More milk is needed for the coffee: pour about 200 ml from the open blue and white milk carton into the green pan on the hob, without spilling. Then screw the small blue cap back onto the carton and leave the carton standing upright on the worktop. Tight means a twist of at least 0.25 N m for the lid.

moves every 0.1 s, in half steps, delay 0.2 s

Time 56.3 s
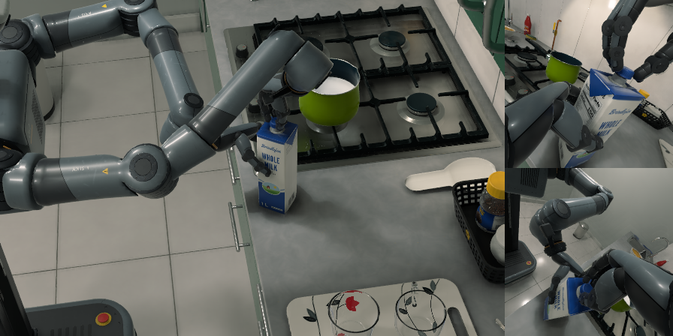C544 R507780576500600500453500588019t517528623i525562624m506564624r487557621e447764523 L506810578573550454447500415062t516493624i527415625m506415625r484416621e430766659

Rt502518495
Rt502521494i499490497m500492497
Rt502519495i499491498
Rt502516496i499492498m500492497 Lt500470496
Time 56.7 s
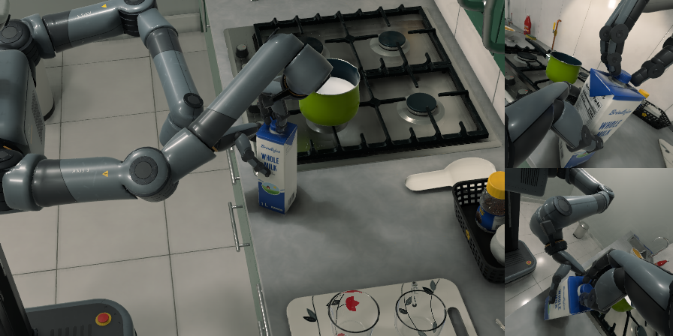C544 R507782576500600500453500588019t517527624i525561624m506564624r487557621e448765522 L506810578573550453447500415062t516493624i527415625m506415625r484416621e430766659

Rt502517495
Rt502519495i499491497
Rt502515496i500493497
hold
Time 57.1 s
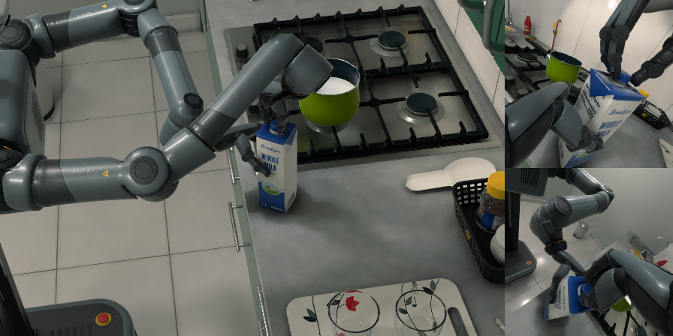C544 R507781576500600500453500588019t516527624i525561625m506564624r487557621e448765522 L506810578573550453447500415062t515493624i527415625m506415625r484416621e430766659

R500502500500502500500t502517496
R500502500500520500500t502514496i500494498m500493497
R500502502500542500500t502516496i499493498m500492497
R502502502502566500500t503518495i499492498
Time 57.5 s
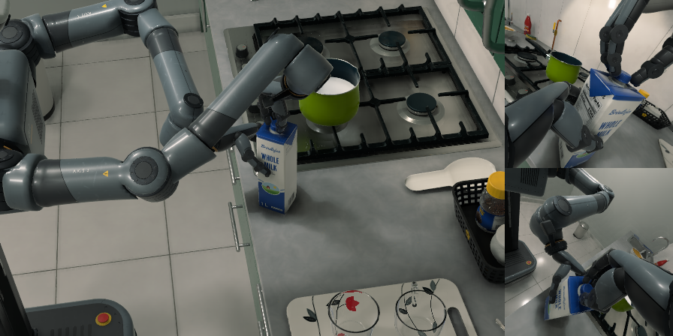C544 R507782576500600500455500589019t516527624i525561624m506564624r487557621e447766520 L506810578573550453447499415062t515493624i527415625m506415625r484416621e430766659

R502502502502584500500t504521494i499490497m500490496
R500502502502594500500t504522493
R500502504502594498500t504521494e473510427 Le500500500
R502502504502592498500
